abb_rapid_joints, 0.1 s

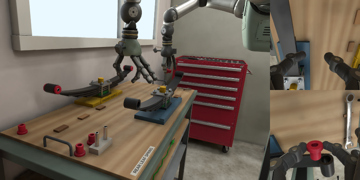R joints 111 33 -127 106 -67 12 -104, 501 -221 157, -6 -9 -99, -13 -99 9, 26, tips 0 -23 145, 23 78 145, 0 20 146, -23 78 145. L joints 97 55 -99 106 -84 3 -43, 512 302 191, 3 -3 -100, 100 -6 3, 33, tips 0 26 145, 23 -102 130, 0 -24 146, -23 -103 129. Torso joints 804. Base. Camera 183 967 343, 39 -88 -26, -91 -42 5
T_ROB_R: MoveAbsJ [111.4,32.5,-127.0,105.7,-67.0,11.9,-103.7], vmax, fine, tool0;
T_ROB_R: g_MoveTo 25.7;
T_ROB_R: Set_thumb [0.0,-22.9,144.6];
T_ROB_R: Set_index [23.0,78.3,145.0];
T_ROB_R: Set_middle [0.0,20.5,146.4];
T_ROB_R: Set_ring [-23.0,77.6,145.1];
T_ROB_L: MoveAbsJ [97.4,55.0,-99.2,105.8,-83.6,2.8,-42.5], vmax, fine, tool0;
T_ROB_L: g_MoveTo 33.1;
T_ROB_L: Set_thumb [0.0,26.4,144.7];
T_ROB_L: Set_index [23.0,-102.1,129.7];
T_ROB_L: Set_middle [0.0,-24.4,146.2];
T_ROB_L: Set_ring [-23.0,-102.8,128.9];
Set_torso [804.1];
Set_base [0.0,0.0,0.0];

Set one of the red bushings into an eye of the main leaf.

T_ROB_R: MoveAbsJ [111.6,32.7,-129.5,109.4,-66.7,6.4,-107.3], vmax, fine, tool0;
T_ROB_R: g_MoveTo 10.9;
T_ROB_R: Set_thumb [0.0,-12.6,141.6];
T_ROB_R: Set_index [23.0,78.4,145.1];
T_ROB_R: Set_middle [0.0,4.4,141.1];
T_ROB_R: Set_ring [-23.0,77.9,144.9];
T_ROB_L: MoveAbsJ [100.2,54.2,-103.2,105.0,-83.8,3.9,-40.0], vmax, fine, tool0;
T_ROB_L: g_MoveTo 33.2;
T_ROB_L: Set_thumb [0.0,27.4,144.2];
T_ROB_L: Set_index [23.0,-103.4,128.8];
T_ROB_L: Set_middle [0.0,-25.1,146.3];
T_ROB_L: Set_ring [-23.0,-102.7,129.0];
Set_base [0.1,0.1,0.0];
